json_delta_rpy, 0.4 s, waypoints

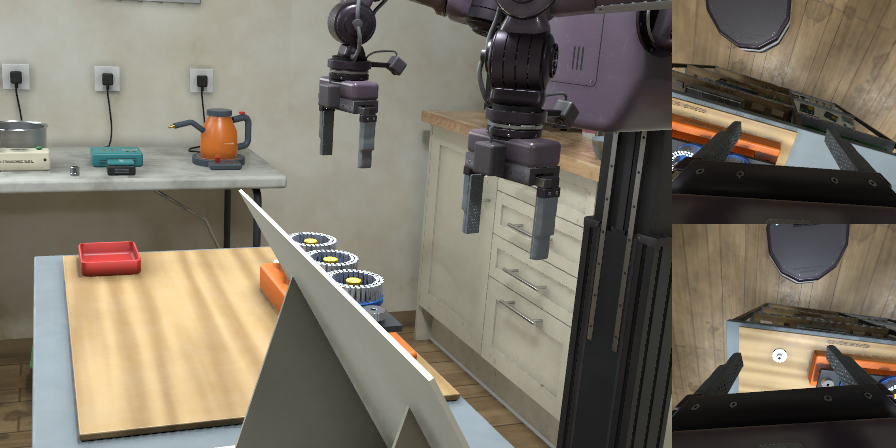R 404 -184 199, 0 0 -100, 0 100 0, 110. L 447 252 178, 0 0 -100, 0 100 0, 110. Base. Camera 1136 990 435, -51 -83 -25, -86 51 5

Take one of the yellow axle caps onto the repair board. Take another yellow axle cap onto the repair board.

{"right": {"position": {"x": -0.7, "y": -0.1, "z": 0.3}}, "left": {"position": {"x": -0.6, "y": -0.1, "z": 0.4}, "rotation": {"roll": 0.1, "pitch": 0.0, "yaw": -0.1}}, "base": {"forward": 66.9, "left": 86.5, "turn_left": -7.1}}
